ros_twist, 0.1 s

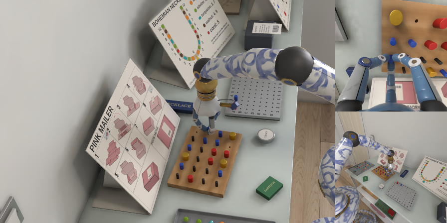R 531 -234 866, 0 -1 -100, 74 67 -1, 8, tips 0 -13 146, 10 6 146, -10 6 147. Camera 641 924 2017, 1 -74 -67, -99 7 -10

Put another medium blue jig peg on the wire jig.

twist: {linear: {x: -0.015, y: -0.021, z: 0.119}, angular: {x: 0.00, y: 0.00, z: 0.00}}
gripper: {position: 0.000}
thumb: {thumb_x: 0.000, thumb_y: 0.000, thumb_z: 0.000}
index: {index_x: 0.000, index_y: 0.000, index_z: 0.000}
middle: {middle_x: 0.000, middle_y: 0.000, middle_z: 0.000}
